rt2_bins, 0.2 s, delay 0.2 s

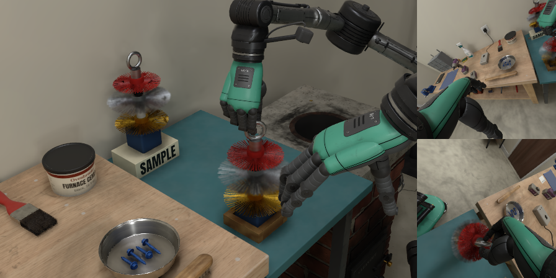R 527 18 257, -4 -37 -93, 10 92 -38, 6, tips 15 32 124, 15 62 125, 6 43 74, -10 40 66, -21 39 60. L 361 403 385, 0 0 -100, -100 0 0, 96, tips 15 12 123, 21 -106 124, 4 -106 125, -13 -107 122, -28 -104 102. Base. Camera 380 930 793, 22 -82 -52, -97 -23 -5

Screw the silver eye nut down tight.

0 128 128 127 128 128 78 249 128 128 128 128 128 128 128 128 128 128 128 128 128 129 128 128 128 128 128 128 128 0 128 128 128 128 128 128 128 128 128 128 128 128 128 128 128 128 128 128
